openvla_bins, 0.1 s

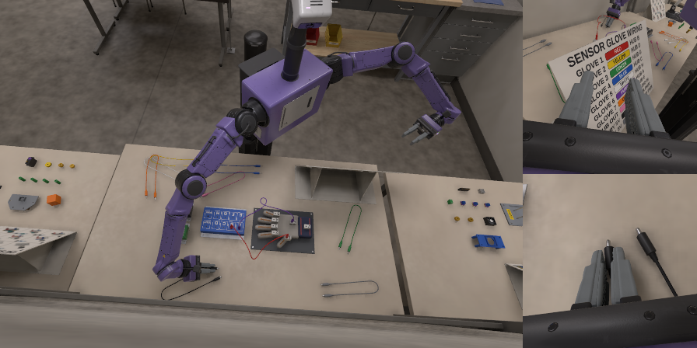R -216 408 1063, 67 27 69, 12 88 -46, 10. L 646 -157 1078, -85 53 -6, -51 -77 38, 38. Base. Camera 1960, 6 -47 -88

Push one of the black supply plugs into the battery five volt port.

128 122 120 129 126 131 0 128 128 128 128 128 128 102 128 128 128
